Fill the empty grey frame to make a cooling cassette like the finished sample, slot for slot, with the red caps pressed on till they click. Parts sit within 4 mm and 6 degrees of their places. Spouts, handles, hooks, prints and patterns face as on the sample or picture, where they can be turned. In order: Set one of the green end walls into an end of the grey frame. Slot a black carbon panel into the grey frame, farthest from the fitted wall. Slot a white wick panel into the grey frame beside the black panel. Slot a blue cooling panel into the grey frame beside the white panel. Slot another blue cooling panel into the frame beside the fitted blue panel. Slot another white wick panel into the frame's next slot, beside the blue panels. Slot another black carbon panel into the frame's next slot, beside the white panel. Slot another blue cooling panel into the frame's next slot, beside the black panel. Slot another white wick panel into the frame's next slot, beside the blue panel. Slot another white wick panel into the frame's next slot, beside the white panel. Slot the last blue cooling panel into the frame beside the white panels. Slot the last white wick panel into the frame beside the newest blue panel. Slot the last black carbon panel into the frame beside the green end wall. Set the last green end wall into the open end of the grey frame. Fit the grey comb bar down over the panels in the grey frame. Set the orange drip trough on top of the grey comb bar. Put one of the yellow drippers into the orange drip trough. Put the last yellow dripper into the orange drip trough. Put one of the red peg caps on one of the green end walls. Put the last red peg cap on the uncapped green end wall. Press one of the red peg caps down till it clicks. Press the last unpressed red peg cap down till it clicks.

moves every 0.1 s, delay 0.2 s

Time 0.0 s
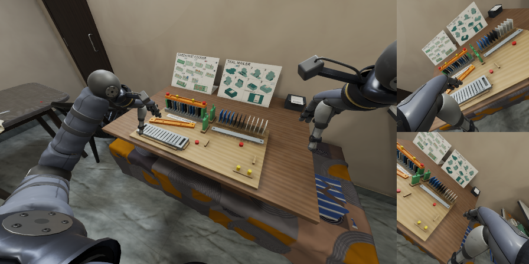C541 R570558319500600500538500593096t515488623i521606624m504606625r487607622l472604602e623533250 L453586364500600500462500407096t515512623i521394624m504394625r487393622l472396602e395589306 E521541

hold
B500500502
B500500508
B500500517
B500500526
L498500500 B500500533
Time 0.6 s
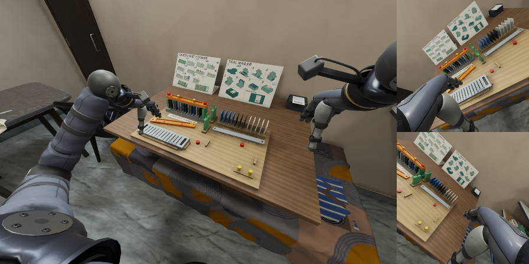C541 R570558319500600500538500593096t515488623i521606624m504606625r487607622l472604602e623533249 L453586365500600500462500407096t515512623i521394624m504394625r487393622l472396602e395589307 E521541

B500500540
R499500500 B500500547
R499500500 B500500554
L499500499 B500500561
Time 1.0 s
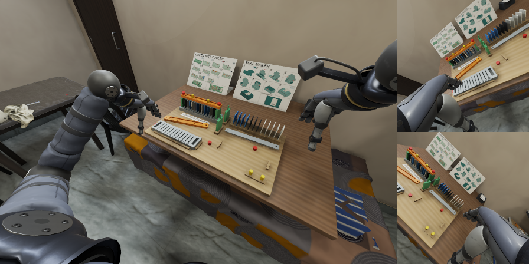C541 R570558319500600500538500593096t515488623i521606624m504606625r487607622l472604602e624533247 L452586364500600500462500407096t515512623i521394624m504394625r487393622l472396602e396589308 E521541

B500500566
B500500571
R499499500 L499500500 B500500575
B500500579
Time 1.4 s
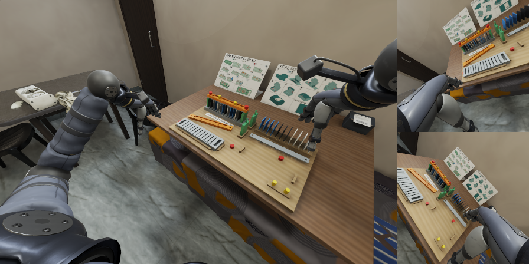C541 R570558319500600500538500593096t515488623i521606624m504606625r487607622l472604602e624533246 L452586364500600500462500407096t515512623i521394624m504394625r487393622l472396602e397589308 E521541

B500500581
B500500583
B500500584
R500500500 B500500585
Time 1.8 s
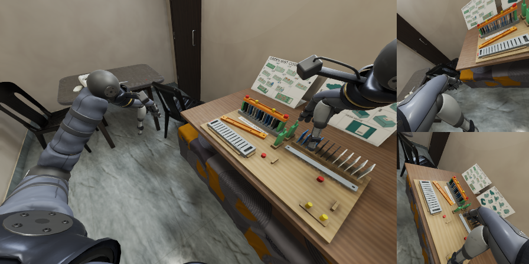C541 R570558319500600500538500593096t515488623i521606624m504606625r487607622l472604602e624533246 L452586364500600500462500407096t515512623i521394624m504394625r487393622l472396602e397589309 E521541

B500500584
B500500583
B500500580
B500500578
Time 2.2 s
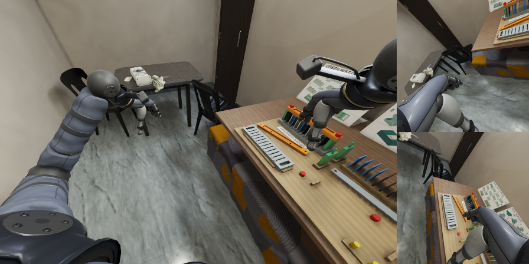C541 R570558319500600500538500593096t515488623i521606624m504606625r487607622l472604602e624533246 L452586364500600500462500407096t515512623i521394624m504394625r487393622l472396602e397589309 E521541

B500500574
B500500569
B500500563
B500500558
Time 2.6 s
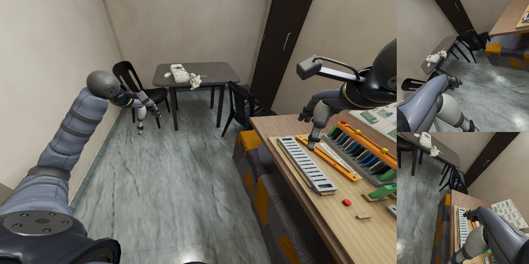C541 R570558319500600500538500593096t515488623i521606624m504606625r487607622l472604602e624533247 L452586364500600500462500407096t515512623i521394624m504394625r487393622l472396602e397589308 E521541

R501500499 B500500552
B500500545
L501500500 B500500537
R501500499 B500500529
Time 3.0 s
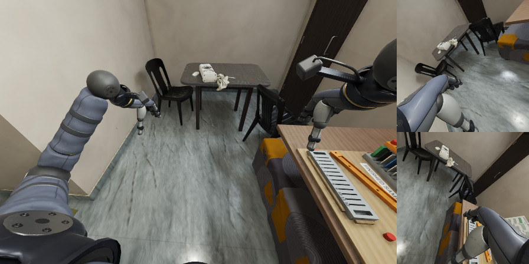C541 R570558319500600500538500593096t515488623i521606624m504606625r487607622l472604602e624533248 L452586364500600500462500407096t515512623i521394624m504394625r487393622l472396602e396589307 E521541

L502499500 B500500522
B500500514
R501500499 L502500500
L501500500 B506500498
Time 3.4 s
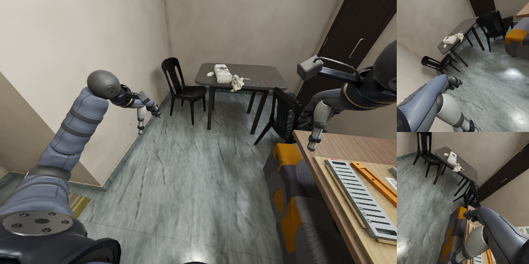C541 R570558319500600500538500593096t515488623i521606624m504606625r487607622l472604602e624533249 L453586364500600500462500407096t515512623i521394624m504394625r487393622l472396602e395589307 E521541

B518500492
B531500486
B542499482
B551499478
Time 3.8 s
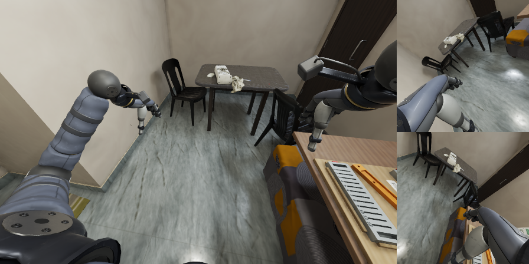C541 R570558319500600500538499593096t515488623i521606624m504606625r487607622l472604602e623533250 L453585365500600501462501407096t515512623i521394624m504394625r487393622l472396602e394590306 E521541

R502501502 L502501502 B558499476
B563499475
R501500500 B566498473
B565498473
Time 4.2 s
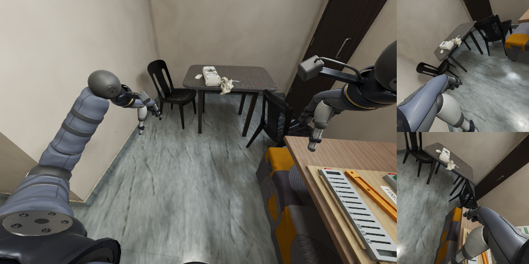C541 R570558319500600500538500593096t515488623i521606624m504606625r487607622l472604602e622533248 L453586365500600500462500407096t515512623i521394624m504394625r487393622l472396602e393589302 E521541

B561498475
B556499479
L499498497 B548499481
B538499485
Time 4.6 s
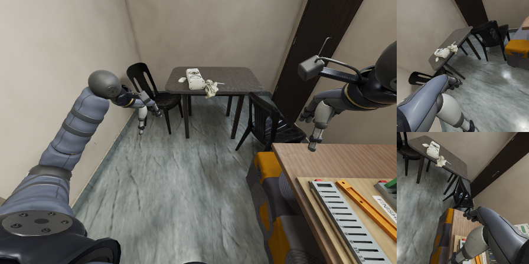C541 R570558319500600500538500593096t515488623i521606624m504606625r487607622l472604602e622533247 L453586364500600500462499407096t515512623i521394624m504394625r487393622l472396602e392589302 E521541

B526499489
B513500496
L498498496 B504500496
B501500490
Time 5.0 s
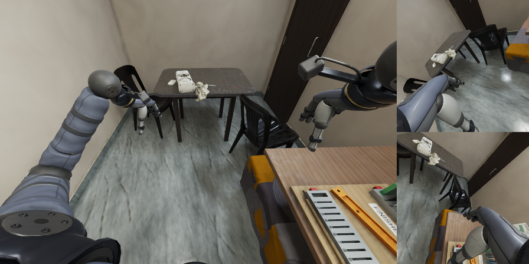C541 R570559319500600499538501593096t515488623i521606624m504606625r487607622l472604602e622533248 L453586364499600499462499407096t515512623i521394624m504394625r487393622l472396602e394589304 E521541

B502500479
B504500467
L504501502 B506499457
R502501500 B508499449
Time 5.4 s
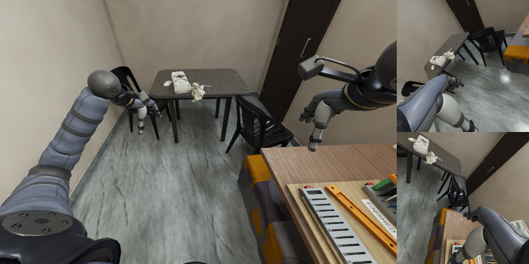C541 R570558319500600500538500593096t515488623i521606624m504606625r487607622l472604602e624533251 L453585365500600500462500407096t515512623i521394624m504394625r487393622l472396602e394589305 E521541

L501499500 B509499442
R501499498 B509499436
L501500500 B510499430
B511499425
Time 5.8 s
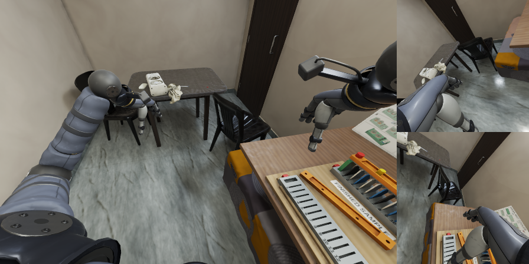C541 R570558319500600500538500593096t515488623i521606624m504606625r487607622l472604602e623533252 L453586365500600500462500407096t515512623i521394624m504394625r487393622l472396602e393589304 E521541

B511499421
B511499419
B511499419
B511499421
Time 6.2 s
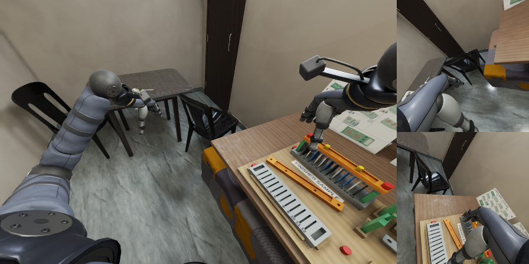C541 R570558319500600500538500593096t515488623i521606624m504606625r487607622l472604602e622533252 L453586365500600500462500407096t515512623i521394624m504394625r487393622l472396602e392589303 E521541

B511499423
B511499427
B510499432
B508499439
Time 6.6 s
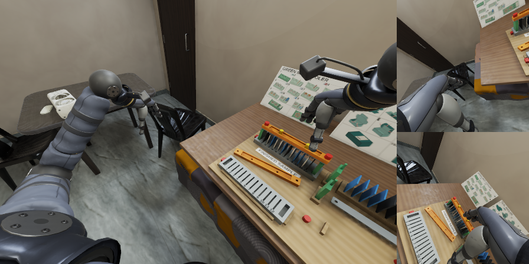C541 R570558319500600500538500593096t515488623i521606624m504606625r487607622l472604602e622533252 L453586365500600500462500407096t515512623i521394624m504394625r487393622l472396602e392589303 E521541

B507499446
B506499454
R499500500 B505499463
R499500501 L499500500 B504499473
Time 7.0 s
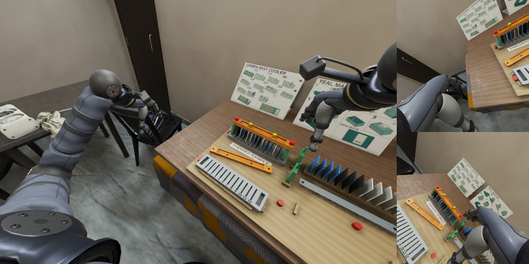C541 R570558319500600500538500593096t515488623i521606624m504606625r487607622l472604602e623533251 L453586365500600500462500407096t515512623i521394624m504394625r487393622l472396602e393589305 E521541

L498500500 B503499484
R498499500 L497500499 B501499493
hold
hold
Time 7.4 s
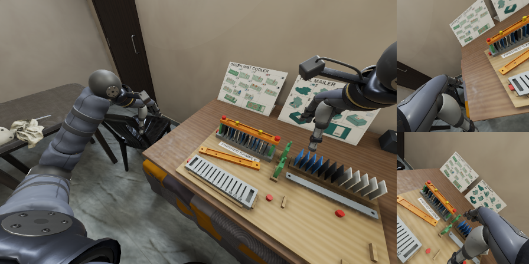C541 R570558319500600500538500593096t515488623i521606624m504606625r487607622l472604602e623533249 L453586365500600500462500407096t515512623i521394624m504394625r487393622l472396602e394589306 E521541

R500500500
hold
hold
hold
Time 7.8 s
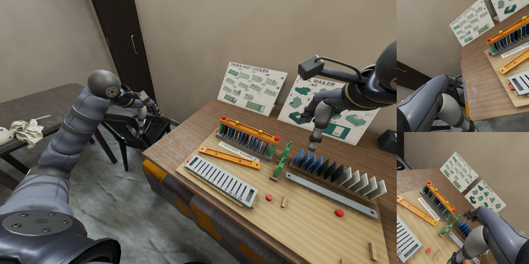C541 R570558319500600500538500593096t515488623i521606624m504606625r487607622l472604602e623533250 L453586364500600500462500407096t515512623i521394624m504394625r487393622l472396602e395589306 E521541

hold
R500499500 L500499500 B500500500
R500494500e500494500 L500494500e500494500
R500486500e500486500 L500486500e500486500
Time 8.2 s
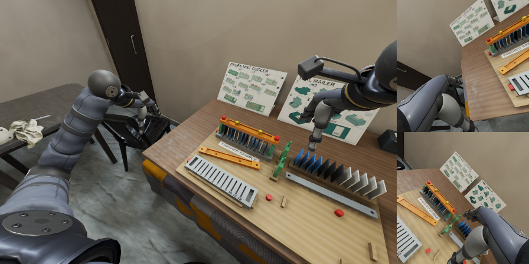C541 R570558319500600500538500593096t515488623i521606624m504606625r487607622l472604602e623533250 L453586364500600500462500407096t515512623i521394624m504394625r487393622l472396602e395589306 E521541

R500479499e500480500 L500479500e500480500
R500478499e500479500 L500478499e500478500
R500482500e500481500 L500482499e500481499
R500491500e500489500 L500491500e500490499
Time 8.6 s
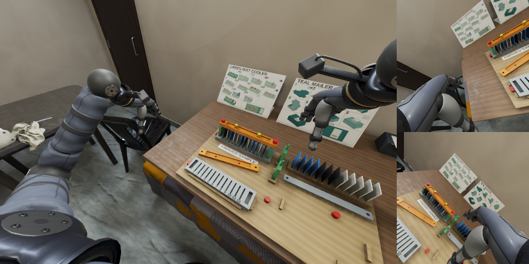C541 R570558319500600500538500593096t515488623i521606624m504606625r487607622l472604602e623534250 L453585365500600500462500407096t515512623i521394624m504394625r487393622l472396602e395590306 E521541

hold
hold
L500499500
hold
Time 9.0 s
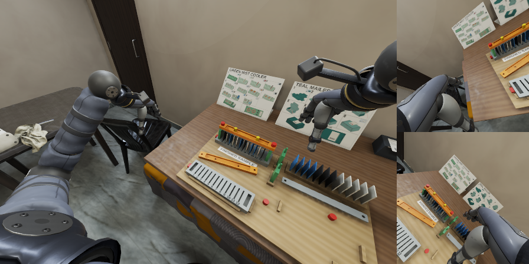C541 R570558319500600500538500593096t515488623i521606624m504606625r487607622l472604602e623533250 L453586365500600500462500407096t515512623i521394624m504394625r487393622l472396602e395589306 E521541

hold
E488500
E462500
E429500
E404500
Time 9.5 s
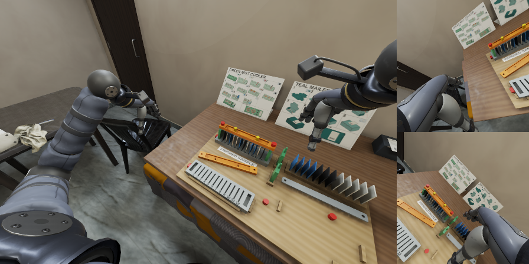C541 R569558320500600500537500593096t515488623i521606624m504606625r487607622l472604602e623533251 L451586364500600500463500407096t515512623i521394624m504394625r487393622l472396602e394589305 E521541

E397500
E411500
E443500
hold
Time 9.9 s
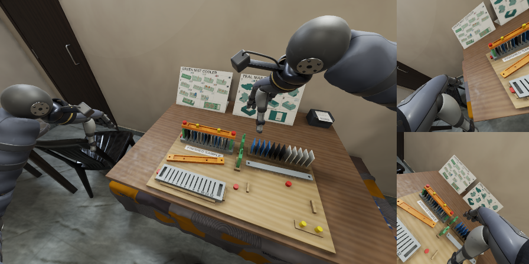C541 R535558338500600500504500600096t515488623i521606624m504606625r487607622l472604602e609533291 L409586341500600500496500400096t515512623i521394624m504394625r487393622l472396602e374589266 E501541

hold
hold
hold
hold
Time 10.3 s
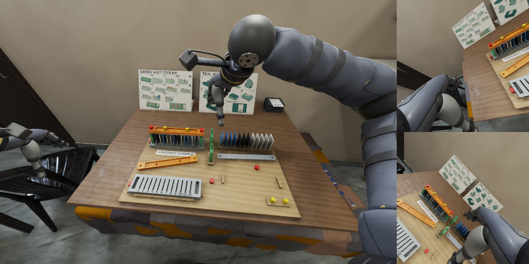C541 R513558343500600500484500599096t515488623i521606624m504606625r487607622l472604602e594533312 L389586321500600500516500401096t515512623i521394624m504394625r487393622l472396602e370589241 E490541

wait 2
Ri499500500m500493500r500499500
Ri497500500m500467494r500480501l501492504
Ri495500500m501445473r501448487l503463506
Ri495500500m502449457r502438457l507439486
Rm502472461r502459447l506447460
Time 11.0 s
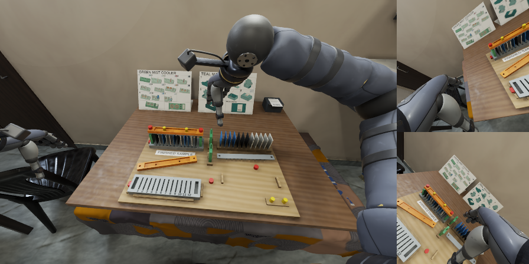C541 R512558343500600500484500599096t515488623i520606624m504594625r487601622l472603603e594533312 L389586321500600500516500401096t515512623i521394624m504394625r487393622l472396602e370589241 E490541

Rm501492478r502486461l505474456
Rm500498492r501498487
Rm500500495r500500498
Rr500500498
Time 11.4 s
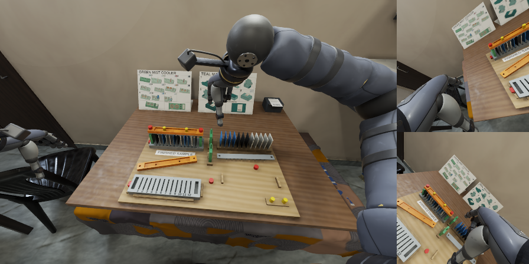C541 R512558343500600500484500599072t515488623i515605624m506544579r490540569l479538567e594533312 L389586321500600500516500401096t515512623i521394624m504394625r487393622l472396602e370589241 E490541

Rr500501497l500500498
Rr500500498
Rr500500499l500500498
Rr500500499l500500498
Li498500500m500512501r500507501l500501500
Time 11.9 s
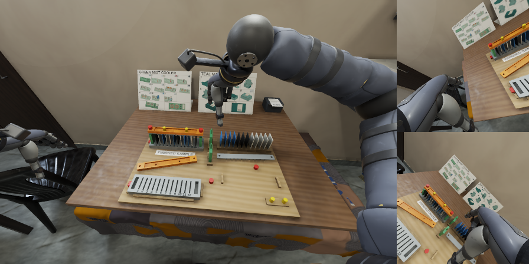C541 R512558343500600500484500599072t515488623i515605624m506544575r490540567l479539562e594533312 L389586321500600500516500401096t515512623i521394624m504394625r487393622l472396602e370589241 E490541

Li496500500m500543488r500533498l502518507
Li495500500m501558464r502561474l505549500
Lm502543455r502554453l507562474
Li498500500m502519466r504530452l505543455
Lr502507473l503515462
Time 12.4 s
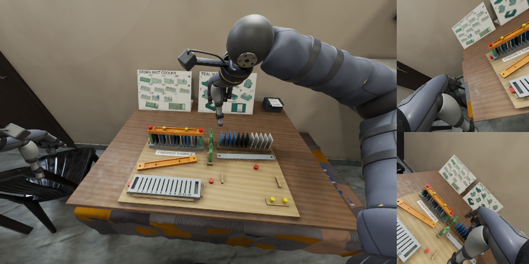C541 R512558343500600500484500599072t515488623i515605624m506544575r490540566l479539560e594533312 L389586321500600500516500401081t515512623i517394624m504437612r486431617l473418609e370589241 E490541

Lm500502493r500501492l501500480
Lm500501495r500500495
Ll501500496
Lr500499497
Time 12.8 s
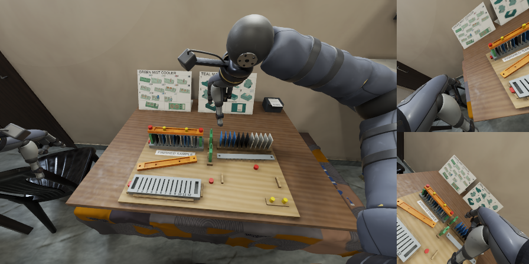C541 R512558343500600500484500599072t515488623i515605624m506544575r490540566l479539560e594533312 L389586321500600500516500401072t515512623i515395624m506456578r490460570l478461563e370589241 E490541

Lr500500498l500500499
Lr500500499
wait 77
R508506502500501501500t500505502i500489502 L509502503t500495501i500505501e498496500
R517513505500502502500t500512502i500483502 L519506508500501499500t500488501i500511501e498494503
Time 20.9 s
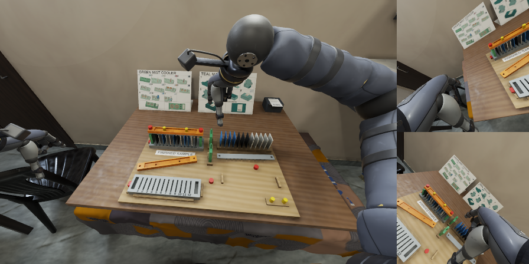C541 R512558343500600500484500599072t515488623i515605624m506544575r490540566l479539560e594533312 L389586321500600500516500401072t515512623i515394624m506457574r490460566l479461559e370589241 E490541

R530523509500503504500t500511501 L532510513500502498500t500488501i500513501e504501514
R540530511500504505500t500512500i500496500 L543513517500503497500t500492501i500507501
R545534513499505506500t500504500i500496500m500500499l500500499 L549515520500503497500t501472500i501529500m500500498r500500498l500500498
R544535513499505506500t501526499i502473497m500500497r500500498l500501498 L550515521501503496500t500495500i500503500m500499500r500499500l500500501
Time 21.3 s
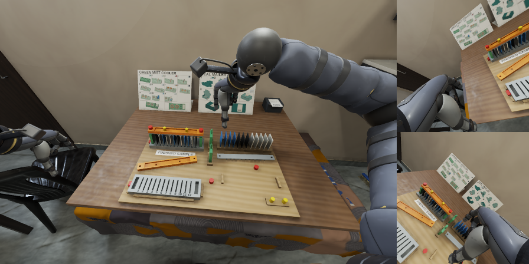C541 R517562345498600500486500599057t515496625i515592626m506544575r490540566l479539560e602538309 L394588323501600500515500401059t515504624i516403625m506457574r490460566l479461559e370589243 E490541

R543535512500505506500t500505500i500496500m500500499r499500500l500500499 L549516520501503496500t501476498i501524497m500500499r500500498l500500499
R543534512500505506500t500498500i500507500m500500501r500500501 L548516519500503497500t499503499i499495499m500500501r500500501l500500501
R544534512500505506500t499489499l501500501 L548515519500502497500t499509499i499490499
R545534513500505506500 L549516520500502496500
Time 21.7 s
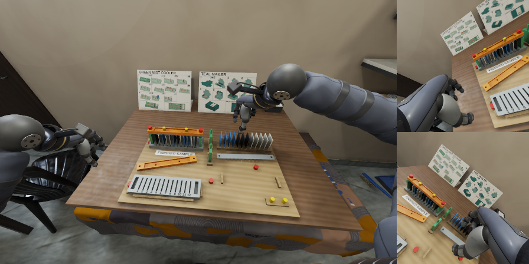C541 R537579350488599500494500600027t516516625i516573625m506544573r490540565l478539559e618549294 L417595332507600500510499401032t516486625i516421626m506456573r490460565l479461559e378595256 E490541

R545534513500505506500 L549516520501503496500
R543535512500505506500t500499500 L548516520501503497500i500498500
R539538511500505505500 L548515520501503497500
R534538509500505505500 L548515520500503496500
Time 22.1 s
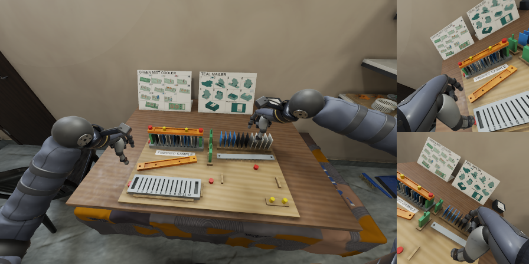C541 R556593356479598501501500600046t515505624i515588626m506544575r490540566l479539560e628554278 L438602340511599499506498400044t515494624i515412625m506456574r490460566l478461559e390601268 E490541

R522534506500505505500 L548516520500503496500
R510526503 L548516520501502496500
R502514501500502501500 L548516520501502497500
L548515520501503497500
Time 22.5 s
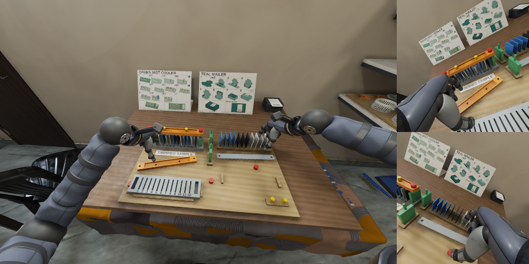C541 R570609359472596502508500600046t515505624i515588626m506544575r490540566l479539560e631556270 L460608348516599498502498400046t515495624i515412625m506456574r490460566l478461560e404605277 E490541

L548515520501503496500
L548516520501503496500
L548516520501503496500
L548515520501502496500
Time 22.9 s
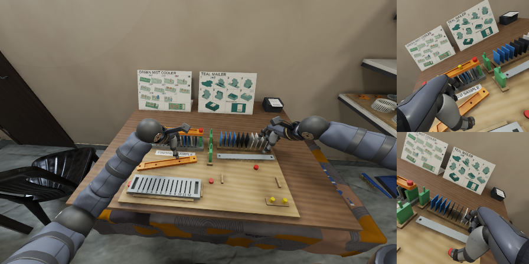C541 R571612360471596503510500600046t515505624i515588626m506544575r490540566l479539560e631556270 L481615357521598498498499400046t515495624i515412625m506456574r490460566l478461560e419606283 E490541

L548515520500502496500e533493513
L547516519500503497500e525485516
L539518516501503497500e515482515
L528521512501502497500e508484511
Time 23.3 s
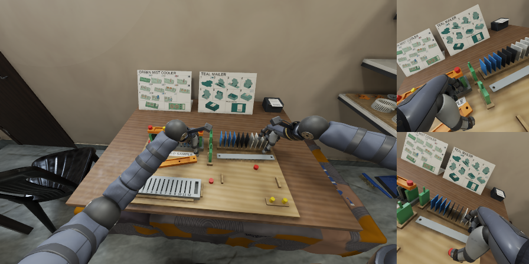C541 R570612360471596503510500600046t515505624i515588626m506544575r490540566l479539560e631556270 L500621364525597498494499400046t515495624i515412625m506456574r490460566l478461560e435605289 E490541

L514521507e500490506
L503519503e495495503
L498512500e494499501
L498504500e496500500
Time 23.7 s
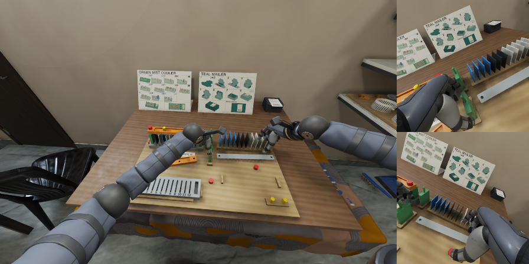C541 R570612360471596503510500600046t515505624i515588626m506544575r490540566l479539560e631556270 L515629370528596497490500401046t515495624i515412625m506456574r490460566l478461560e439598294 E490541

hold
hold
L500497500500500499500
L500496499e496495502
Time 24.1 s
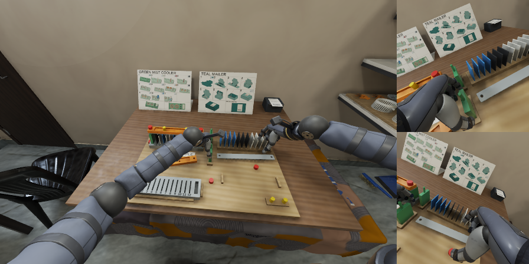C541 R570612360471596503510500600046t515505624i515588626m506544575r490540566l479539560e631556270 L515633370529596497490500400046t515495624i515412625m506456574r490460566l478461560e438598294 E490541

L500497499e496495502
Le498498501
L500500500
hold
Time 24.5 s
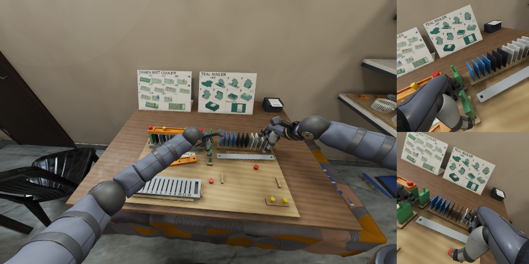C541 R571612360471596503510500600046t515505624i515588626m506544575r490540566l479539560e631556270 L515632370530595497490500400046t515495624i515412625m506456574r490460566l478461560e437597295 E490541

Lt500494500i500505500
Lt500487500i500513500
Lt500487500i500513500
Lt501497500i501504500
Lt501488499i501512499m500500498r500500498l500500498
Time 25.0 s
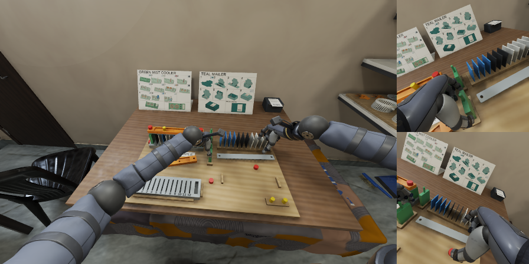C541 R570612360471596503510500600046t515505624i515588626m506544575r490540566l479539560e631556270 L515632370530595497490500400038t515489624i515417625m506456574r490460566l478461560e437596295 E490541

Lt502477496i503523496m500500497r500500497l501500497
Lt502472494i503527494m500500497
Lt502469493i503529493m500500497r500500497l501499497
Lm500500497r500500497
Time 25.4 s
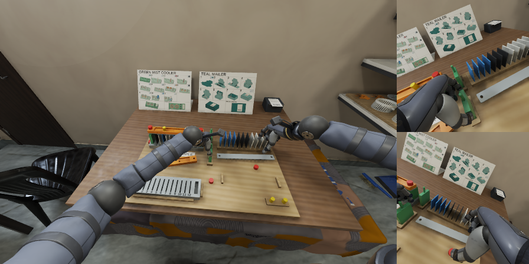C541 R570612360471596503510500600046t515505624i515588626m506544575r490540566l479539560e631556270 L515632370530595497490500400033t515487624i515420625m506456573r490460565l478461558e437596295 E490541

Li503530493m500500497r500500497l500500498
Lm500500497r500500497l500500498
L500498500
L499490500m500500497r500499497l500499498
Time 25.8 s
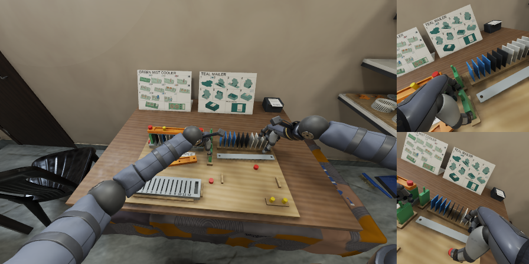C541 R570612360471596503510500600046t515505624i515588626m506544575r490540566l479539560e631556270 L515632370530595497490500400032t515485624i515421625m506456569r490460561l479460555e437596295 E490541

L497482499
L485482494m500500497l500499498
L471487487m500499498r499499499
L458493482500499500500
